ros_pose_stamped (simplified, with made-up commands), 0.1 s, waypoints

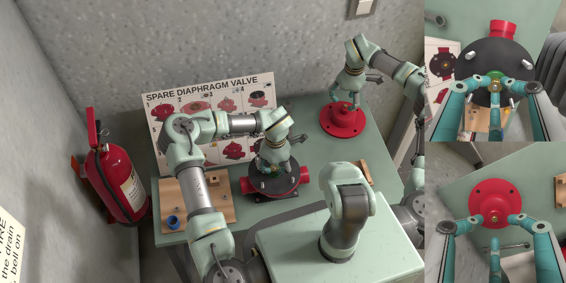R 602 -376 116, 0 1 -100, -49 87 0, 49, tips 0 -32 146, 28 17 146, -28 16 146. L 431 -45 124, 0 0 -100, -86 -51 0, 21, tips 0 18 146, 16 -8 145, -16 -9 146. Camera -220 238 1307, 57 -9 -82, -29 -95 -10
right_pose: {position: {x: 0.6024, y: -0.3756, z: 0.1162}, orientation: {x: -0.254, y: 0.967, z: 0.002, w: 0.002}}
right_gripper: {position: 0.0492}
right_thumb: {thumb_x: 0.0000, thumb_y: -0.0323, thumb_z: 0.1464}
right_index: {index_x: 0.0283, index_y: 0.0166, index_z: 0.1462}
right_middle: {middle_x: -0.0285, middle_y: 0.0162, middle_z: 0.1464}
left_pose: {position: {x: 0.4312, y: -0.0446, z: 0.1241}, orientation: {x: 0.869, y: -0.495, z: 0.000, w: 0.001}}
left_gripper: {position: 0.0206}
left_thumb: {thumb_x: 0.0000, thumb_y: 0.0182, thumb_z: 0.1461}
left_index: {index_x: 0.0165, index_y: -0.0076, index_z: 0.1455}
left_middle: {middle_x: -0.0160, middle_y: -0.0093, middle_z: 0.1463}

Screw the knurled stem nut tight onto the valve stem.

right_pose: {position: {x: 0.6027, y: -0.3748, z: 0.1165}, orientation: {x: -0.254, y: 0.967, z: 0.002, w: 0.001}}
right_gripper: {position: 0.0485}
right_thumb: {thumb_x: 0.0000, thumb_y: -0.0324, thumb_z: 0.1463}
right_index: {index_x: 0.0283, index_y: 0.0167, index_z: 0.1461}
right_middle: {middle_x: -0.0286, middle_y: 0.0162, middle_z: 0.1463}
left_pose: {position: {x: 0.4319, y: -0.0438, z: 0.1241}, orientation: {x: 0.622, y: -0.783, z: -0.001, w: 0.001}}
left_gripper: {position: 0.0066}
left_thumb: {thumb_x: 0.0000, thumb_y: 0.0076, thumb_z: 0.1414}
left_index: {index_x: 0.0044, index_y: -0.0035, index_z: 0.1395}
left_middle: {middle_x: -0.0022, middle_y: -0.0027, middle_z: 0.1395}
